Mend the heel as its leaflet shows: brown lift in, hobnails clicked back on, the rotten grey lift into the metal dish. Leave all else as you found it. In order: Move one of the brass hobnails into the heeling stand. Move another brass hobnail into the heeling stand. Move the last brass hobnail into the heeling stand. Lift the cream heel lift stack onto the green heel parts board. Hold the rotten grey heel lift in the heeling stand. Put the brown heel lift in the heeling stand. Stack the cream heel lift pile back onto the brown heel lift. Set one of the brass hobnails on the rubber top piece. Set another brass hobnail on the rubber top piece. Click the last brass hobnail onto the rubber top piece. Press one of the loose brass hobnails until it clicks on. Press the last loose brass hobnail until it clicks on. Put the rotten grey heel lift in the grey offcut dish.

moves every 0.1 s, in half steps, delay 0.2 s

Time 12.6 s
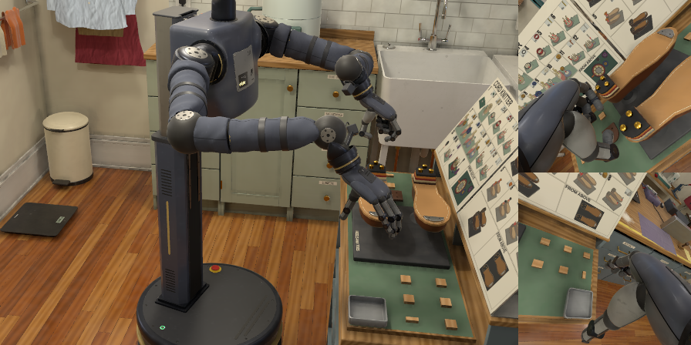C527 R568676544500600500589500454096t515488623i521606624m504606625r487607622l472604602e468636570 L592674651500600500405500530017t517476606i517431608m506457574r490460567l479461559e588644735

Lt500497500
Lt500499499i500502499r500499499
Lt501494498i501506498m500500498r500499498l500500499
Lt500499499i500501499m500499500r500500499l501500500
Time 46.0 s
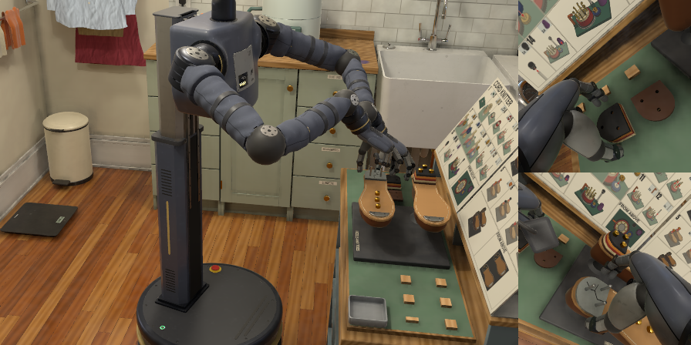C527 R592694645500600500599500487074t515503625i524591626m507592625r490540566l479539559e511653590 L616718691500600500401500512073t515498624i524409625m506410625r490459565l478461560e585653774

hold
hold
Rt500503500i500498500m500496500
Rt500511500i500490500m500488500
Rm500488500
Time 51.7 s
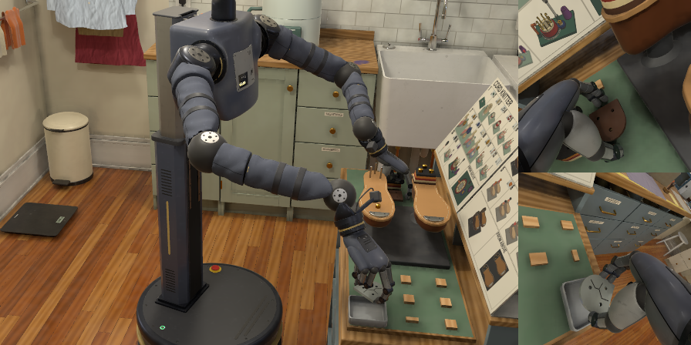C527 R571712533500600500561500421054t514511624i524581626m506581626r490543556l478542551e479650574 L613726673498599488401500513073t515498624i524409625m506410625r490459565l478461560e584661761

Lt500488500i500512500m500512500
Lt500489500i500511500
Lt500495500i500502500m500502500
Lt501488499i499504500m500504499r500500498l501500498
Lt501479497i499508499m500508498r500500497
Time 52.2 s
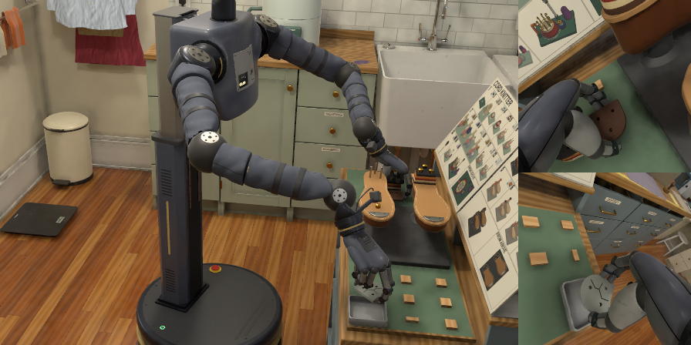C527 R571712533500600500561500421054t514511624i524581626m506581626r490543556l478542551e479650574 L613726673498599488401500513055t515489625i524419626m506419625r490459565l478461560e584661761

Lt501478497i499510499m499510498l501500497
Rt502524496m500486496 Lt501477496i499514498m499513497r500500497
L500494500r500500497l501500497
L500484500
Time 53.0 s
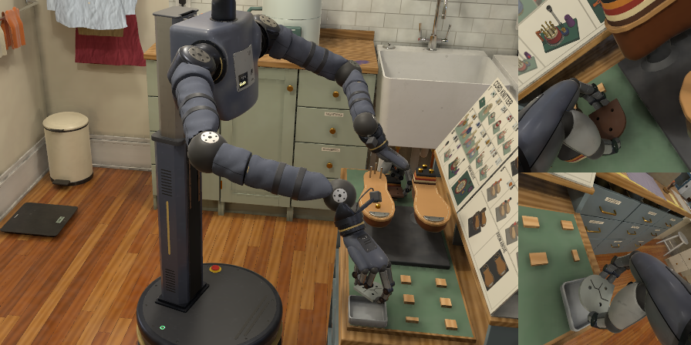C527 R571712533500600500561500421054t515511624i524581626m507580625r490543556l478542551e479650574 L613720672498599488402500518052t515487624i523419625m506420625r490460559l479461554e585658763

L499410494500534500500e513450525
L499406494500536500500e512446523
L498406492501536502500t501478497i499511499m500511498r499499499l500499499
L495408491501536502500t501479497
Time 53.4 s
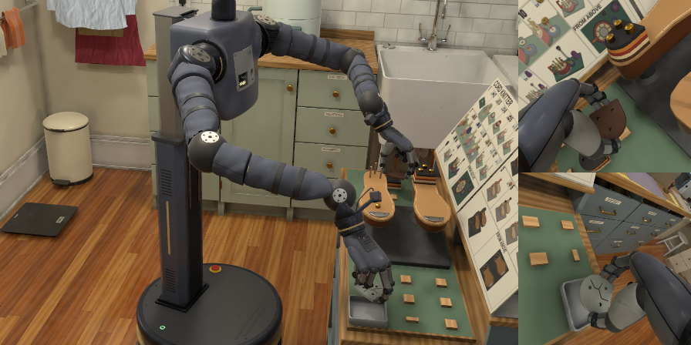C527 R571712533500600500561500421054t515511624i524581626m507580625r490543556l478542551e479650574 L613702671496599489409501541052t515487624i524420625m506420625r490459557l479460552e588647768

L495418487500536500500r499499499l500499499
L493432479500536500500t501480497m500510498r500499499l500499499
L492452477498536501500t501481497i499510499
L492470480498536501500
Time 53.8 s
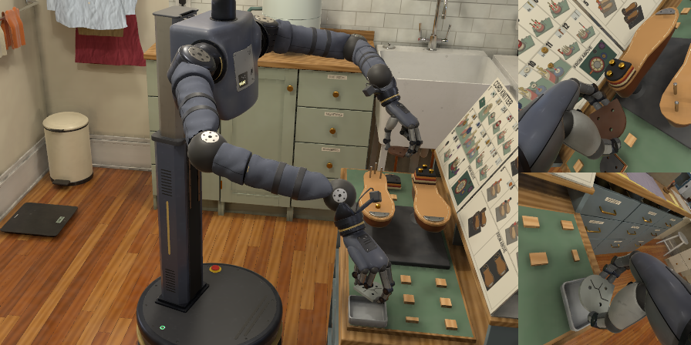C527 R571712533500600500561500421054t515511624i524581626m507580625r490543556l478542551e479650574 L612684668492599491424500564052t515487625i524420625m507420625r490458556l478459551e590638769

L493482481500534500500
L493484479500534500500i499509499e504486487
L490488476500536500500
L490492476500536500500
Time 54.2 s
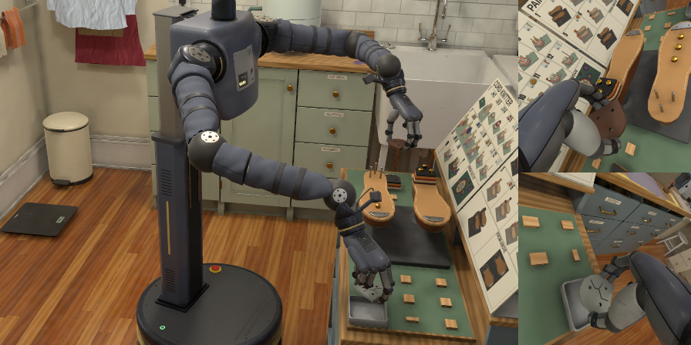C527 R571712533500600500561500421054t515511624i524581626m507580625r490543556l478542551e479650574 L610678663490599493444500583053t515487624i524420625m507420625r490457556l478458551e590635767

L489494474500536500500
L491496473500536500500
L490496472500536500500
L488496472500536500500
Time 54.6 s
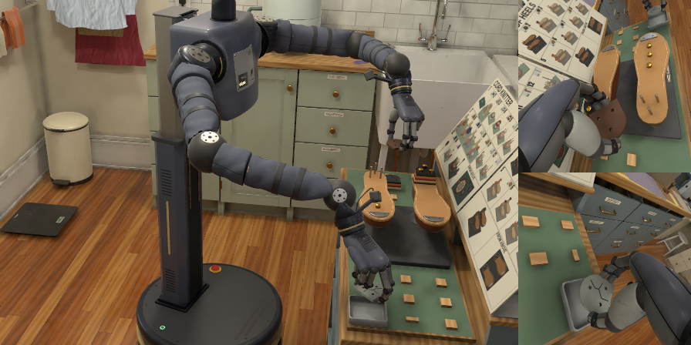C527 R571712533500600500561500421054t515511624i524581626m507580625r490543556l478542551e479650574 L607677657488599496469500595053t515487624i524420625m507420625r490457556l478458551e591635761

L488496472500536500500
L488498472500534500500
L489498474500532500500
L492500480500530500500
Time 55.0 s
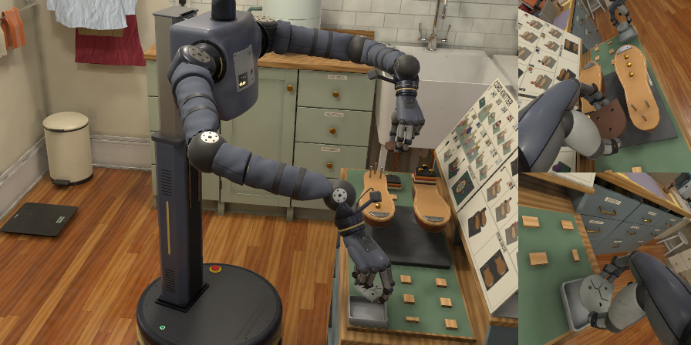C527 R571712533500600500561500421054t515511624i524581626m507580625r490543556l478542551e479650574 L605676651488599500496500600053t515487624i524420625m507420625r490457556l478458551e591637752

L494508485500522500500
L495520491500510500500
L498522496500504500500
hold
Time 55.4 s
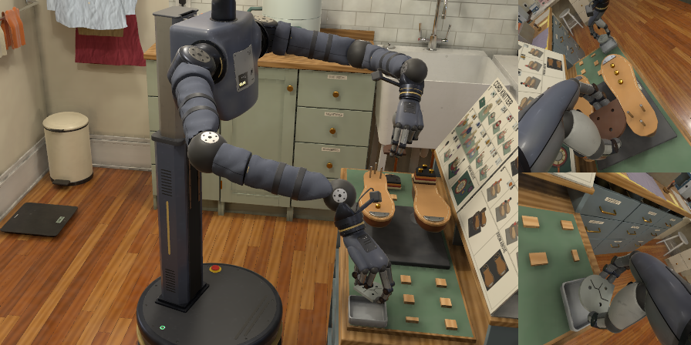C527 R571712533500600500561500421054t515511624i524581626m507580625r490543556l478542551e479650574 L603678648488599502512500599053t515487624i524420625m507420625r490457556l478458551e591639745

hold
hold
L482504500e502494508
L466510500
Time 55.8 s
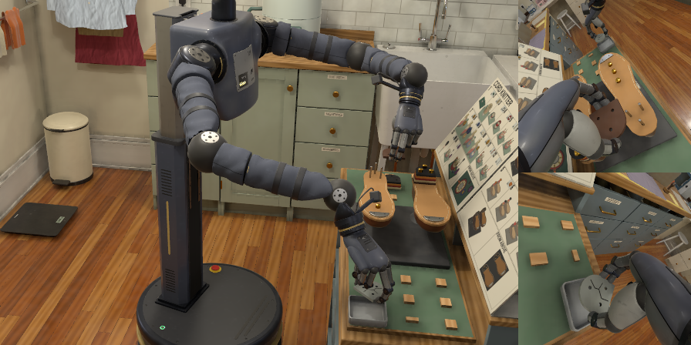C527 R571712533500600500561500421054t515511624i524581626m507580625r490543556l478542551e479650574 L603680648488599502513500599053t515487624i524420625m507420625r490457556l478458551e590640745

L455512501500502500500
L454516502
L467520501
L485524501
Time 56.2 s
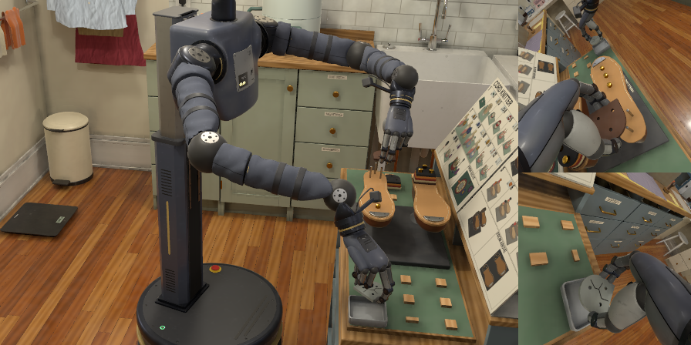C527 R571712533500600500561500421054t515511624i524581626m507580625r490543556l478542551e479650574 L594683647488599502514500599053t515487624i524420625m507420625r490457556l478458551e591640747

L494522501498502501500
L498520501
L500514500500500500500
L500512500
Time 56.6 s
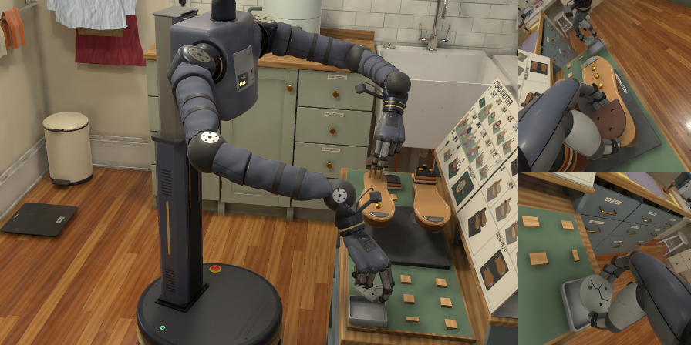C527 R571712533500600500561500421054t515511624i524581626m507580625r490543556l478542551e479650574 L592688648488599502515500599053t515487624i524420625m507420625r490457556l478458551e590643748

hold
hold
hold
L500514500
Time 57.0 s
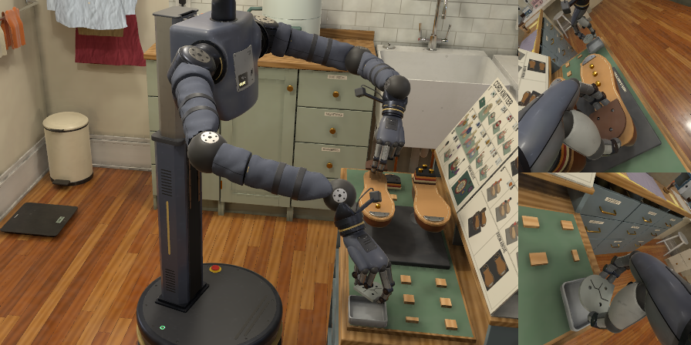C527 R571712533500600500561500421054t515511624i524581626m507580625r490543556l478542551e479650574 L592689648488599502514500599053t515487624i523420625m507420625r490457556l478458551e590644748

L500526500
L498528501
L500520500
L500510500
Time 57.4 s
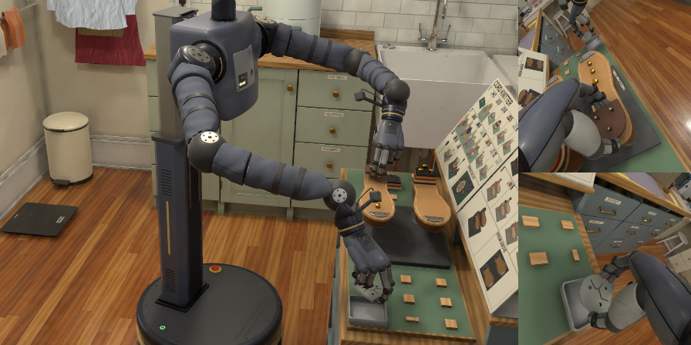C527 R571712533500600500561500421054t515511624i524581626m507580625r490543556l478542551e479650574 L592694648488599502514500599053t515487624i523420625m507420625r490457556l478458551e589646748

hold
hold
Lt501490499i500505500m499505499
Lt501500500i500501500m500501500
Lt500501500i500498500m500498500
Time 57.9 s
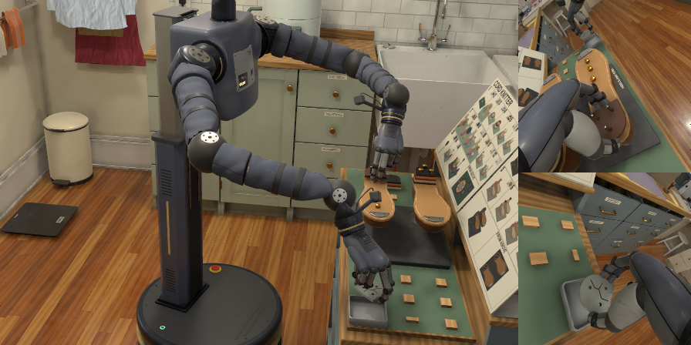C527 R571712533500600500561500421054t515511624i524581626m507580625r490543556l478542551e479650574 L592695647488599502514500599053t515487624i523420625m507420625r490457556l478458551e589647748

Lt500502500i500497500m500497500
Lt500503500i500496500m500496500
Lt500507500i500493500m500493500r500501502l500501501
Lt500507500i500493500m500492500r500503503l501503503
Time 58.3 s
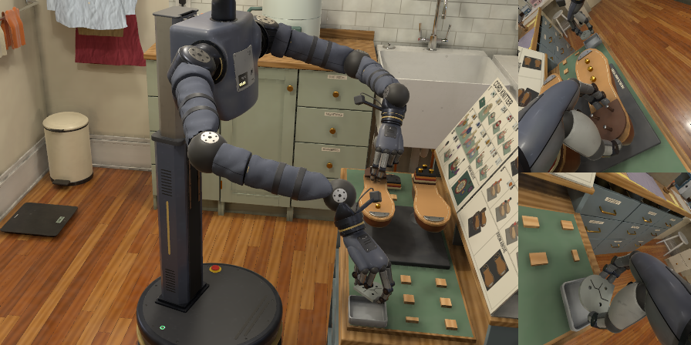C527 R571712533500600500561500421054t515511624i524581626m507580625r490543556l478542551e479650574 L592695647488599502514500599058t515490624i524417626m507417625r490457556l478458551e589647748

Lr500502506l500501504
Lr500501504l501501503
Lr500500503l501500506
L498492501500498500500r500500502
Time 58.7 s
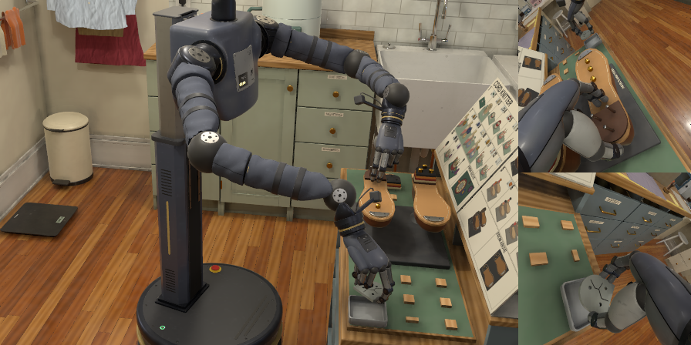C527 R571712533500600500561500421054t515511624i524581626m507580625r490543556l478542551e479650574 L592695648488599502514500599072t515497624i524410626m507409625r490460560l478460554e589647748

L498478501500494500500r500500502
L501464502501488497500r500500502
L502456504501478497500r500500502e508464516
L505460509502470499500r500500502
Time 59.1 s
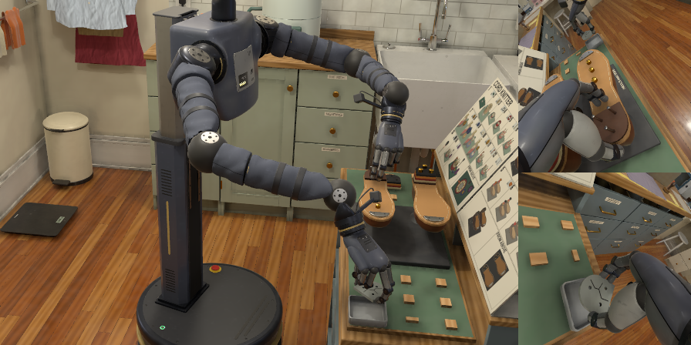C527 R571712533500600500561500421054t515511624i524581626m507580625r490543556l478542551e479650574 L592692648488599501511500599073t515497624i524409626m507409625r490460563l479461559e590645749

L510472519502466499500r500500502
L513484529501464497500
L519494537501464497500
L521502541504464498500
